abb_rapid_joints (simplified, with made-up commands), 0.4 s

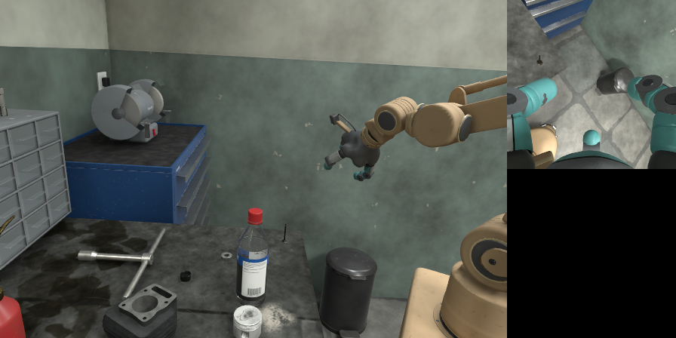R joints 24 -24 113 -14 46 104, 391 -203 283, 56 -44 -70, -56 -83 8, 82, tips 0 -50 119, 45 26 120, -45 26 120. Torso joints 88. Camera 179 714 550, 45 -84 -32, -87 -49 5
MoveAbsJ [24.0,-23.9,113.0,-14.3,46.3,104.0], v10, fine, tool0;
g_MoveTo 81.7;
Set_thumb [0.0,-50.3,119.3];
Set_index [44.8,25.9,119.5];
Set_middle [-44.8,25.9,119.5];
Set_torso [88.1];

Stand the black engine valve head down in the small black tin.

MoveAbsJ [26.9,-20.4,119.6,-2.6,44.4,77.6], v150, fine, tool0;
g_MoveTo 48.4;
Set_thumb [0.0,-31.3,119.4];
Set_index [29.2,17.0,119.6];
Set_middle [-29.2,16.9,119.6];
